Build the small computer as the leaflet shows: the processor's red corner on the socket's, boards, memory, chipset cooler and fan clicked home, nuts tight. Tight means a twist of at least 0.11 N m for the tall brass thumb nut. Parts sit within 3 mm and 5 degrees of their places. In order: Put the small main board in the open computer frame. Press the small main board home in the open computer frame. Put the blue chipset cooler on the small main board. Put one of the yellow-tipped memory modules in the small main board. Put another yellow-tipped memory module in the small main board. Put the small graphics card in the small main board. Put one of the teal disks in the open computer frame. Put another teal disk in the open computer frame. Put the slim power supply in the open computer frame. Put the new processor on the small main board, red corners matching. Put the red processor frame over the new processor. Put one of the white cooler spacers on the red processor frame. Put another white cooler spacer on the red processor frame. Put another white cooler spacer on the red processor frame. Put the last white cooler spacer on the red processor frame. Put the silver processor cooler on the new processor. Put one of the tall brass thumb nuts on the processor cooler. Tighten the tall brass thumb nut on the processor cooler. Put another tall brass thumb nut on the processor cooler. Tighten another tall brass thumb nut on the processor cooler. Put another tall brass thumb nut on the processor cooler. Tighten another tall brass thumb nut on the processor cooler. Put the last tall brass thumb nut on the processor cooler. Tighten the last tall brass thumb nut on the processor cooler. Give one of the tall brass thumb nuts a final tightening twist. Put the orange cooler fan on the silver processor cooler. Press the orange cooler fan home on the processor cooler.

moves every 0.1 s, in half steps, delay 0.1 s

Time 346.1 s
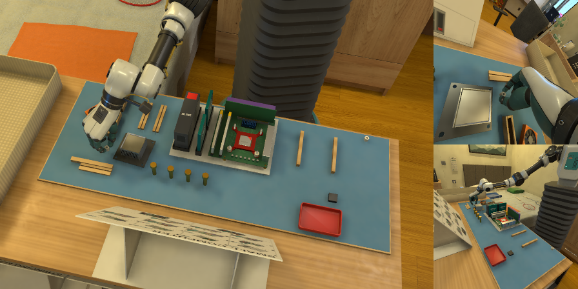C556 R440765425499600500434500425001t515536625i516560625m507544571r490541563l479539557e496705513

R535444511500494500500
R562444517499490498500
R583446521499486498500
R595448520501484497500
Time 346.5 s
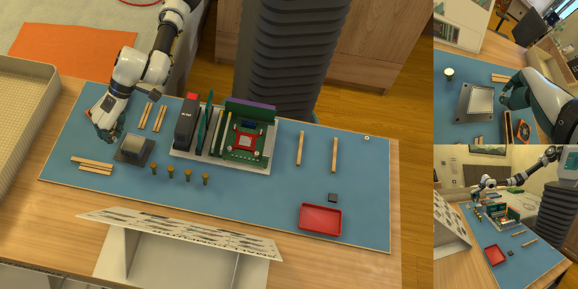C556 R451754427500600499438499421001t515536625i516560625m507544571r490541563l479539557e491709524

R600452521501484497500
R601458523501484497500
R603464522501482497500
R605466523501482497500
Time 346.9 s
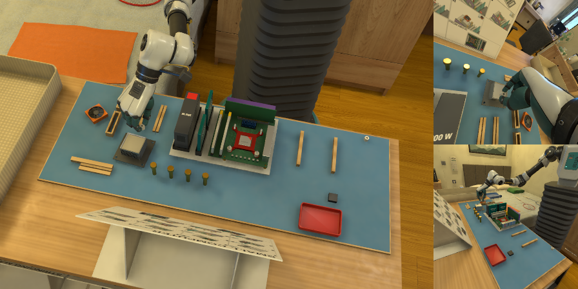C556 R471746432500600499448500415001t515536625i516560625m507544571r490541563l479539557e490712533

R605470523501482497500
R605474523501482497500
R607478522501482497500
R607482522499482498500
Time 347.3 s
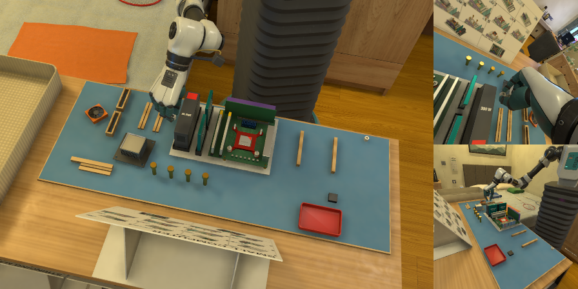C556 R492741437502600500459500409001t515536625i516560625m507544571r490541563l479539557e497718535

R607488522499482498500
R607496522502482499500
R606508520502482499500
R604522519501482497500
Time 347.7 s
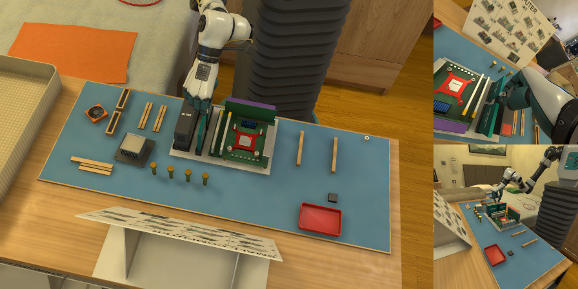C556 R514740441502600500470500404001t515536625i516560625m507544571r490541563l479539557e515728536

R593544519499484498500
R577562517499486498500
R549564512
R522550506500496500500
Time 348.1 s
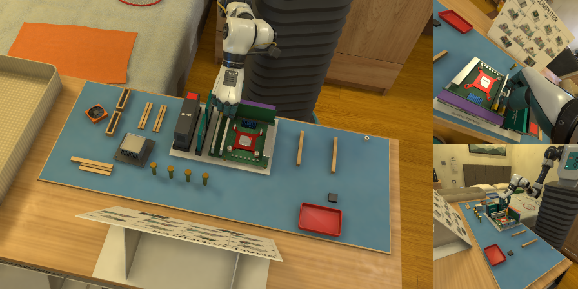C556 R529751445503600500479501402001t515536625i516560625m507544571r490541563l479539557e533733542

R508534503
R503518501
hold
R503500501
